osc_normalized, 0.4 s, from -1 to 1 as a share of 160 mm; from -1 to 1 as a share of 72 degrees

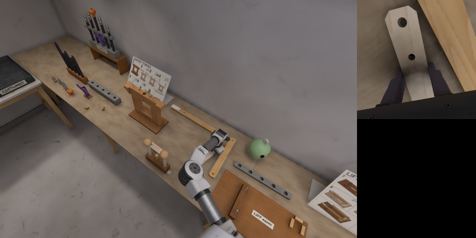R 731 328 16, 0 -1 -100, -30 -95 0, 39. Base. Camera 152 254 1050, 51 34 -79, 60 -80 5

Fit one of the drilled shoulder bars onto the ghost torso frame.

[0.077, -0.088, 0.438, 0.001, -0.001, -0.071, 1.00, 0.000, 0.000, 0.000]
